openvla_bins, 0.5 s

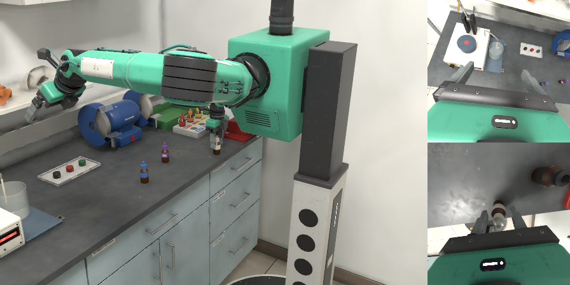R 13 4 1979, -1 92 39, 53 -33 78, 51. L -447 -86 1222, -60 49 63, 54 -34 77, 110. Base. Camera 832, 1 -92 -39

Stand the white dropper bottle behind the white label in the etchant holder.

128 128 128 128 128 128 48 128 128 128 128 128 128 255 128 128 128
